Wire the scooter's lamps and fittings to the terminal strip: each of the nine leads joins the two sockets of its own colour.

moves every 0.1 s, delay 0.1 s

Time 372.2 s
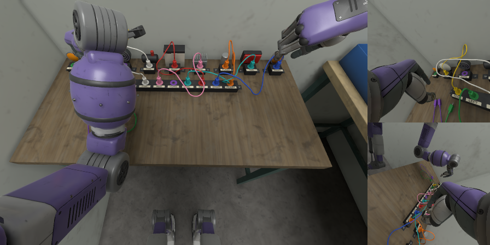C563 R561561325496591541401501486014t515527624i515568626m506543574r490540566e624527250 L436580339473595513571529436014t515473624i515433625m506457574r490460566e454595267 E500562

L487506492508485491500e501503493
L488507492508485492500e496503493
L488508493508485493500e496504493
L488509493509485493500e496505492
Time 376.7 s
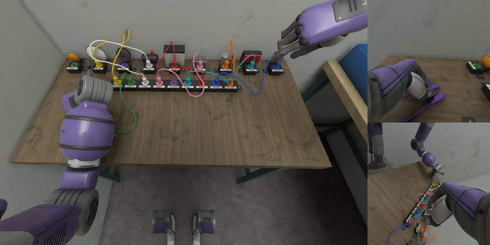C563 R561561325496591541401501486014t515527624i515568626m506543574r490540566e624527250 L408620335482583553594500533001t517464624i516441625m506456571r490460563e437602245 E500562

Lm500500497r500500497
Lm500500497r500499497
hold
Lm500500497r500499497
L500498500
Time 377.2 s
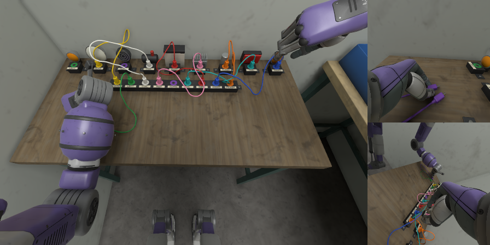C563 R561561325496591541401501486014t515527624i515568626m506543574r490540566e624527250 L408620334482583553594500533001t517464624i516441625m506456567r490459559e437602245 E500562

L500486497m500500497r500499498
L500473492499501500500t500484494i503515494
L499469479494504500500t500491497i502510497m500499498r500499499
L499473467489508499500i502509497r500499499e495502489
